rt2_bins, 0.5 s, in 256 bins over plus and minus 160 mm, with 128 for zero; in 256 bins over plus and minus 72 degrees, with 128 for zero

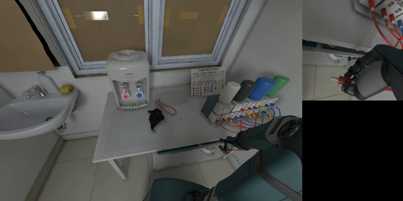R 372 -217 747, -28 -4 -96, 91 -33 -25, 7, tips 15 34 124, 22 57 126, 4 55 125. Base. Camera 22 190 1397, 73 15 -66, 20 -98 0

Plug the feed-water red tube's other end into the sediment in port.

0 138 139 220 139 129 106 255 128 128 128 128 127 128 128 128 128 128 128 128
